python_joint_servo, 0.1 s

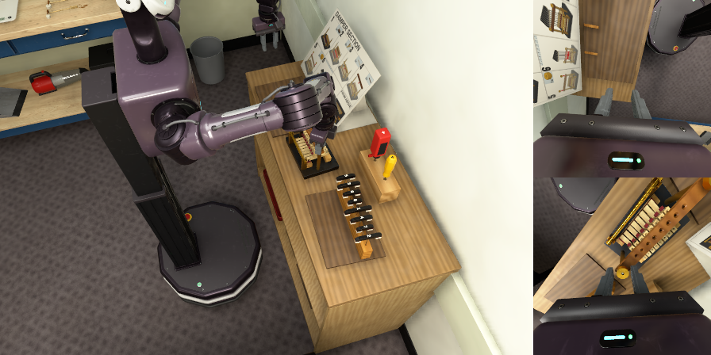R joints 113 17 -133 95 -53 19 -154, 502 -106 155, 0 0 -100, 65 76 0, 31. L joints 130 62 -130 109 -81 16 -135, 447 334 260, 0 0 -100, -100 -6 0, 33. Torso joints 840. Base. Camera 149 -869 1229, 11 54 -83, 96 -26 -4
right.servo_j([1.977, 0.303, -2.326, 1.657, -0.918, 0.331, -2.685])
right.gripper.move(0.031)
left.servo_j([2.274, 1.074, -2.274, 1.896, -1.407, 0.273, -2.348])
left.gripper.move(0.033)
torso.move(0.840)
base.move(0.000, 0.000, 0.000)

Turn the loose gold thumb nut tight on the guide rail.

right.servo_j([1.977, 0.302, -2.326, 1.657, -0.918, 0.331, -2.684])
right.gripper.move(0.011)
left.servo_j([2.275, 1.075, -2.274, 1.897, -1.408, 0.273, -2.349])
